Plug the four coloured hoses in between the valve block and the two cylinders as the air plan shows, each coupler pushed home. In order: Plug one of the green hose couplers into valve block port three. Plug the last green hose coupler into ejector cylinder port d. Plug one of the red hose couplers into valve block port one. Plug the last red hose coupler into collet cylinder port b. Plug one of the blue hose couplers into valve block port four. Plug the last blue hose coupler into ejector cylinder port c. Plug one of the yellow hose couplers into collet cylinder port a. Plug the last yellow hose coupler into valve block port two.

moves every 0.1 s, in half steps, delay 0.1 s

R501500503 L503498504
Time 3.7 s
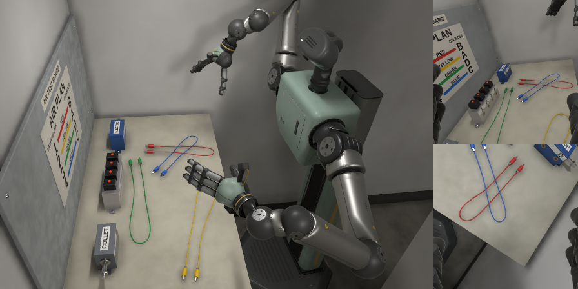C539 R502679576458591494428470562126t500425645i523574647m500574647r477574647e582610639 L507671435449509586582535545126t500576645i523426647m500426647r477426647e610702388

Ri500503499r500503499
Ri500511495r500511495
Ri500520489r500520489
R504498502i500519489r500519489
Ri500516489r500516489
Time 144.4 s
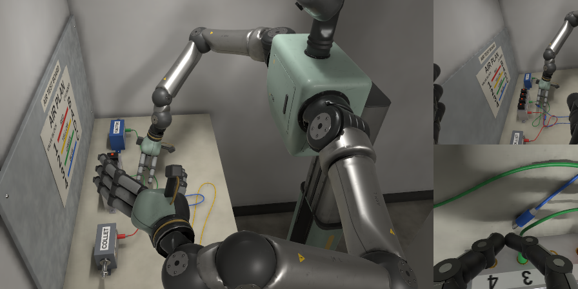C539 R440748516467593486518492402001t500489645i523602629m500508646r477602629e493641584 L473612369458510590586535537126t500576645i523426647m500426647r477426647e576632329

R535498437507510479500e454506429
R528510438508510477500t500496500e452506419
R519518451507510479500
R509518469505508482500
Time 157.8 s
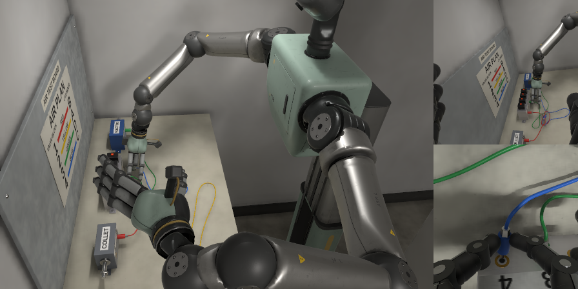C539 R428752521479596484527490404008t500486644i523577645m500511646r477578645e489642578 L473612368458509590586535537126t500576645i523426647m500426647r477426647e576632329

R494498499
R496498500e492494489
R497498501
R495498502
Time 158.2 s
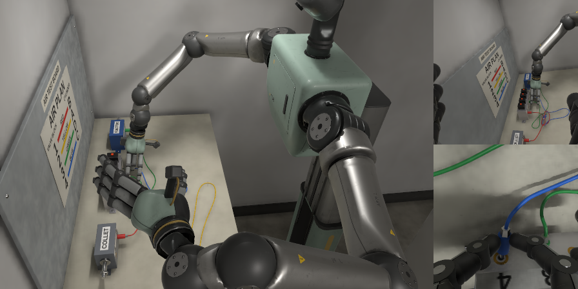C539 R426752521479596484527490404008t500486644i523577645m500511646r477578645e487641576 L473612368458509590586535537126t500576645i523426647m500426647r477426647e576631329

R495498502
R496498500
R496498500
R496498500
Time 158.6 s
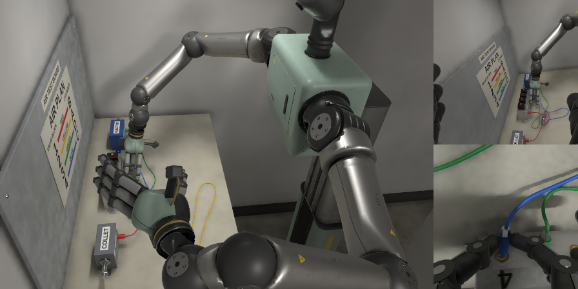C539 R425752521479597484527490404008t500486644i523577645m500511646r477578645e487641576 L474612368458509590586535537126t500576645i523426647m500426647r477426647e576632329

R493498501
hold
R502498501500500500500
hold
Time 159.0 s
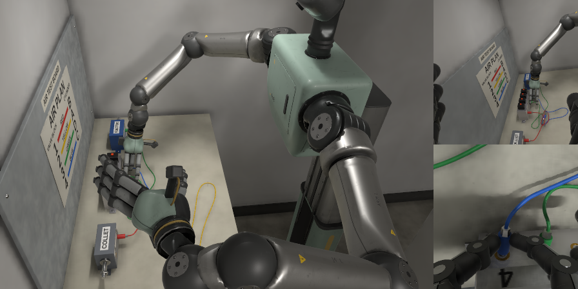C539 R425752521480597484527490404008t500486644i523577645m500511646r477578645e487641575 L474612368458509590586535537126t500576645i523426647m500426647r477426647e576631329

hold
hold
hold
hold
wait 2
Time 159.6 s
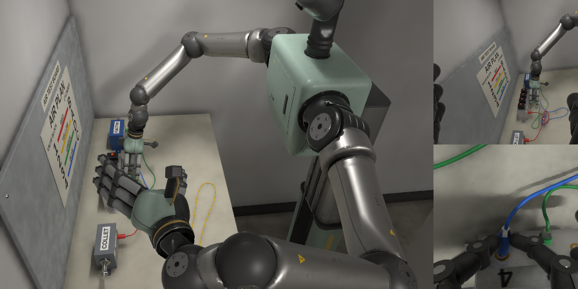C539 R425752521480597484527490404008t500486644i523577645m500511646r477578645e487641575 L473612368458509590586535537126t500576645i523426647m500426647r477426647e576632329

Rt500511496m500483492
Rt500504498m500493497
R506498501t500499500m500501500
hold
R509502505m500501500
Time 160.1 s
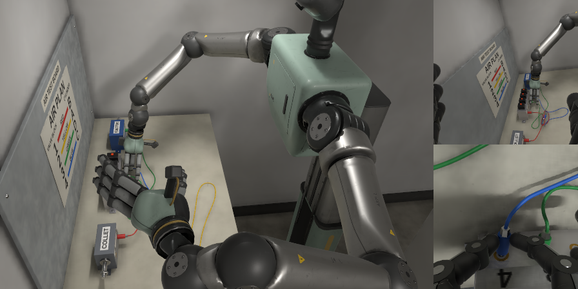C539 R425752521480597484527490404011t500484645i523577645m500512646r477578645e487641576 L473612368458509590586535537126t500576645i523426647m500426647r477426647e576632329

R512504506t500499500m500501500
R512506506t500497500m500502500
R510506507m500503500
Ri500509495m500504500r500509495
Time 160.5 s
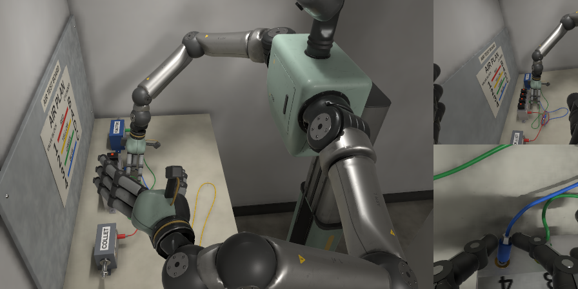C539 R428753521480597484527490404015t500482645i523577645m500514646r477578645e488642577 L474612368458509590586535537126t500576645i523426647m500426647r477426647e576632329

Ri500516491r500516491
Ri500517490m500502500r500517490
Ri500514491r500514491
Rt500501500i500512491m500498500r500511492
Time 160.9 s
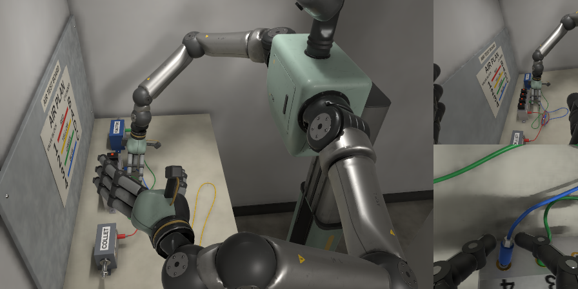C539 R428753522480597484527490404019t500481645i523595635m500517647r477596635e488642577 L473612368458509590586535537126t500576645i523426647m500426647r477426647e576632329

Rt500504500m500495500
R499500502
Rt500504500i500501499m500495500r500501499
Rt500504500m500499500
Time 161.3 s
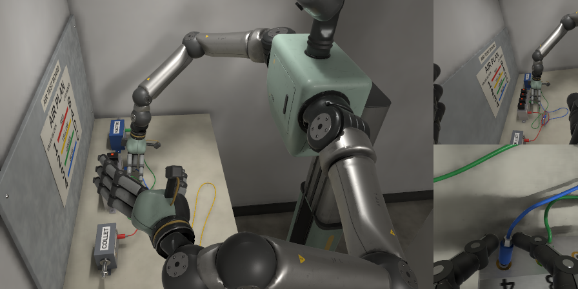C539 R427753522480597484527490404011t500485645i523603629m500513647r477602629e488642577 L474612368458509590586535537126t500576645i523426647m500426647r477426647e576632329

R499498502t500504501
R495496502t500503499m500492497
R493494501t500511495i500495504m500478490r500498501
R491494500t500518490i500494505m500468482r500495504
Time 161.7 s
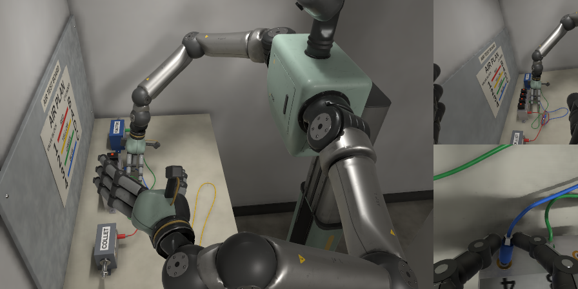C539 R427753522480597484527490404007t500487644i523600631m500512646r477599633e488642576 L474612368458509590586535537126t500576645i523426647m500426647r477426647e576632329

R488496501t500522488i500494505m500464478r500493505
R485494499t500524486i500494505m500462474r500495504
R483494498t500524486i500494505m500460473r500497502
R481494497i500493505r500499501
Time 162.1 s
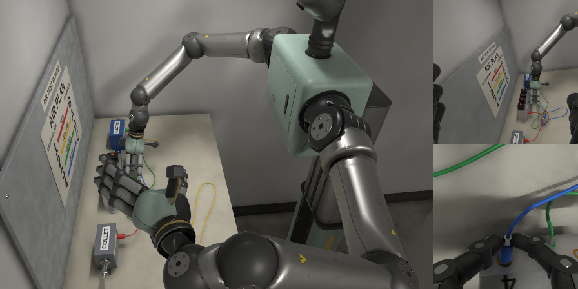C539 R426753522481597484527490404006t500489643i523593637m500512646r477590639e487642575 L474612368458509590586535537126t500576645i523426647m500426647r477426647e576631329

R479492498i500493504
R477492497r500498501
Ri500495503r500499501
Rt500523487i500493504r500498501
